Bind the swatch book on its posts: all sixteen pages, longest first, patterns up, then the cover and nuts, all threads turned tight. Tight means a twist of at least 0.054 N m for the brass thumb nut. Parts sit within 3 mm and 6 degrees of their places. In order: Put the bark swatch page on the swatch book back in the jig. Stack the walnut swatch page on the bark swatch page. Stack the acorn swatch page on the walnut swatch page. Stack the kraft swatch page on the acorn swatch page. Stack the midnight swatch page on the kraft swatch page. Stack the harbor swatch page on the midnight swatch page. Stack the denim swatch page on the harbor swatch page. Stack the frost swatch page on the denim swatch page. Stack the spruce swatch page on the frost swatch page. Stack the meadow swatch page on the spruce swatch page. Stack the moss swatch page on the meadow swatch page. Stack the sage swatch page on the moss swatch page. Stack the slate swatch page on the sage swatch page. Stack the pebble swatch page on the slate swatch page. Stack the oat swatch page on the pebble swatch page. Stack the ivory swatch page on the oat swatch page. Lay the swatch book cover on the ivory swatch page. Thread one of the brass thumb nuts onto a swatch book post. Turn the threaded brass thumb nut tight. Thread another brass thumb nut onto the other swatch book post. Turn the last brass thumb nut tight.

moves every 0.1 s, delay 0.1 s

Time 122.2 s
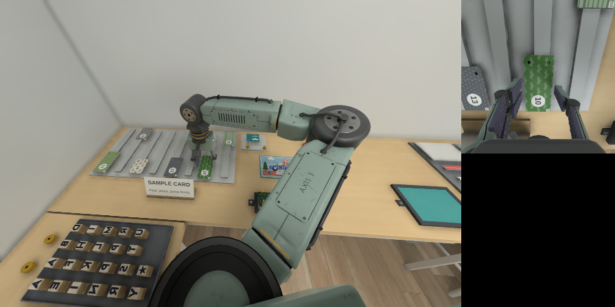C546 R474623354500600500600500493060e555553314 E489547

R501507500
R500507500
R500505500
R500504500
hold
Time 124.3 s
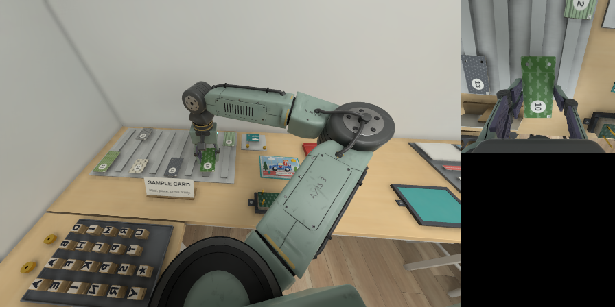C546 R482608350500600501600500508055e561547305 E489547

R550473471499469499500e537506455
R553485470499467499500e536516454
R554492470499466499500e534523453
R554498469499466499500e531521447
R555502469499466499500e525509438
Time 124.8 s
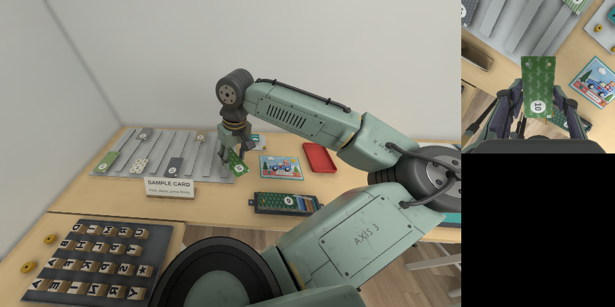C546 R512600333500600501575499566055e579555280 E489547

R555505469499466499500e519502432
R554508469499467499500e514503430
R553514469499467500500e510512432
R552519470500468500500e503510433
R544522475500472499500e500513446
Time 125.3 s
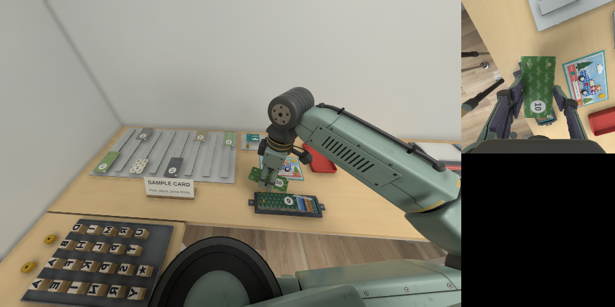C546 R537605319499600501531500595055e586559244 E489547

R534522481500479499500e499518462
R522519488499486499500
R513514493500492499500
R505507497500496499500
hold
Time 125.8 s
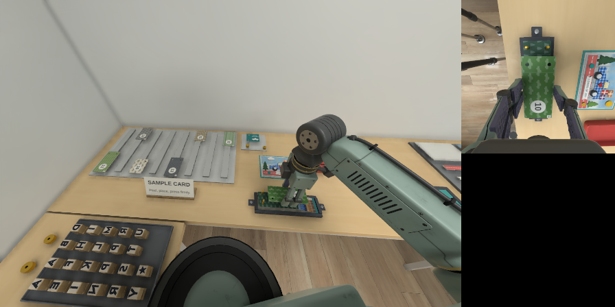C546 R547613313501600500507499600055e586566232 E489547

hold
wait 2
R495500500
R491500501
R487499501
R486499501
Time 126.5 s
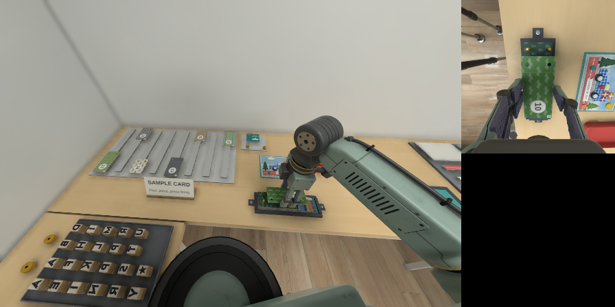C546 R545613313501600500507500600055e586566234 E489547

R488500501
R492501501500500501500
R495501501
R497502500
R499502500
